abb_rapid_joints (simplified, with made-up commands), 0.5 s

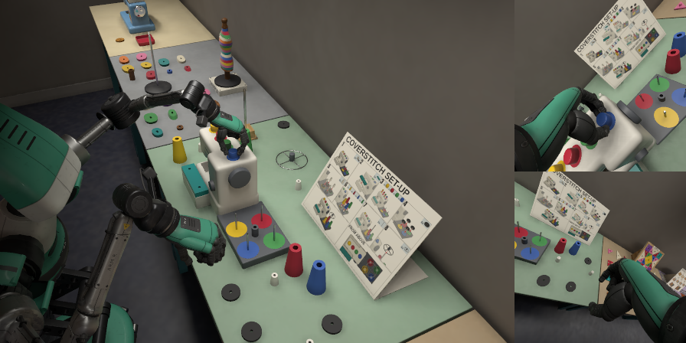R joints 127 55 -58 97 79 -105 37, 558 -260 326, 1 0 -100, 100 0 1, 29, tips 15 16 124, 15 77 125, 7 43 74, -10 40 66, -21 39 60. L joints 132 44 -83 83 79 -85 39, 666 207 249, -1 0 -100, -100 -1 1, 23, tips 15 -28 124, 24 -66 125, 6 -66 126, -10 -43 56, -22 -42 51. Torso joints 89. Base. Camera 587 -825 1008, 12 77 -63, 99 -15 0
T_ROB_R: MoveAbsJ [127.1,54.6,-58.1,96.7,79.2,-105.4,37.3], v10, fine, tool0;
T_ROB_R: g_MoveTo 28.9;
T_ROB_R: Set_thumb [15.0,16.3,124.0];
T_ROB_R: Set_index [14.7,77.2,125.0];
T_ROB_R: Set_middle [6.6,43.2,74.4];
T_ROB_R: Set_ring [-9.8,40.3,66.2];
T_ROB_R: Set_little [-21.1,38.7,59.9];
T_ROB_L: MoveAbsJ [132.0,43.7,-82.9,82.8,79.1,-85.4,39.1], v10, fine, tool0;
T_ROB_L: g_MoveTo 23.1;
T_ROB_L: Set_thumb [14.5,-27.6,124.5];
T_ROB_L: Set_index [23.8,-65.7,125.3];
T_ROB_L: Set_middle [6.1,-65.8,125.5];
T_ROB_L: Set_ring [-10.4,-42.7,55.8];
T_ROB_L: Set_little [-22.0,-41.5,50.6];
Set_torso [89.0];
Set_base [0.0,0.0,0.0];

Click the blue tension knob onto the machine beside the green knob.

T_ROB_R: MoveAbsJ [127.1,54.6,-58.1,96.8,79.2,-105.4,37.4], v10, fine, tool0;
T_ROB_R: g_MoveTo 29.4;
T_ROB_R: Set_thumb [14.6,16.8,124.0];
T_ROB_R: Set_index [14.8,76.7,124.9];
T_ROB_R: Set_middle [6.6,43.2,74.5];
T_ROB_R: Set_ring [-9.8,40.5,66.1];
T_ROB_R: Set_little [-21.3,39.1,59.4];
T_ROB_L: MoveAbsJ [134.1,44.1,-82.6,83.3,80.5,-87.4,39.1], v40, fine, tool0;
T_ROB_L: g_MoveTo 33.3;
T_ROB_L: Set_thumb [14.6,-21.3,124.6];
T_ROB_L: Set_index [23.8,-71.7,125.4];
T_ROB_L: Set_middle [6.1,-71.9,125.6];
T_ROB_L: Set_ring [-10.4,-42.7,58.8];
T_ROB_L: Set_little [-22.0,-40.6,53.6];
Set_base [-0.1,0.0,0.0];
